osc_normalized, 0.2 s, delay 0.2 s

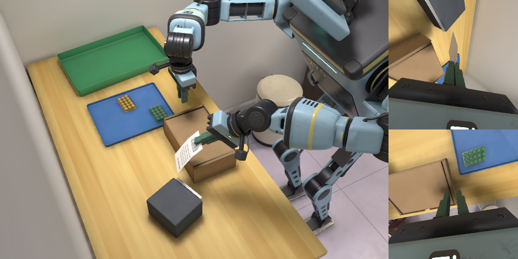R 594 -138 141, 0 1 -100, -2 -100 -1, 16. L 652 96 196, 60 -47 -65, 60 -29 75, 0. Base. Camera 993 749 1086, -29 -59 -75, -89 45 -1

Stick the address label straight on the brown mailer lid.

[0.000, 0.000, 0.000, 0.000, 0.000, 0.000, 0.70, -0.041, -0.064, -0.009, 0.007, 0.028, -0.229, 0.99, 0.000, 0.000, 0.000]
